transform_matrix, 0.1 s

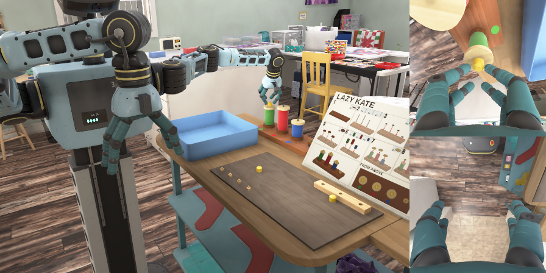R 508 -43 1154, 0 0 -100, 0 100 0, 112, tips 19 -66 131, 19 66 131, -19 66 131, -19 -66 131. L -72 805 980, -33 18 -93, -47 -88 0, 22, tips 18 19 131, 19 -20 131, -19 -14 129, -19 14 129. Base. Camera 1049 -229 1408, -80 48 -37, 53 85 -5
right matrix: -1.000 0.000 -0.002 0.508 0.000 1.000 -0.002 -0.043 0.002 -0.002 -1.000 1.154; gripper: 0.112; thumb: 0.019 -0.066 0.131; index: 0.019 0.066 0.131; middle: -0.019 0.066 0.131; ring: -0.019 -0.066 0.131
left matrix: 0.820 -0.467 -0.331 -0.072 -0.432 -0.885 0.177 0.805 -0.376 -0.003 -0.927 0.980; gripper: 0.022; thumb: 0.018 0.019 0.131; index: 0.019 -0.020 0.131; middle: -0.019 -0.014 0.129; ring: -0.019 0.014 0.129
base: 0.000 0.000 0.000

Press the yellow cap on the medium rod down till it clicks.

right matrix: -1.000 0.000 -0.001 0.508 0.000 1.000 -0.001 -0.043 0.001 -0.001 -1.000 1.154
left matrix: 0.820 -0.467 -0.331 -0.072 -0.432 -0.884 0.178 0.805 -0.376 -0.003 -0.927 0.988; gripper: 0.016; thumb: 0.019 0.019 0.131; index: 0.019 -0.013 0.131; middle: -0.019 -0.012 0.131; ring: -0.019 0.012 0.131
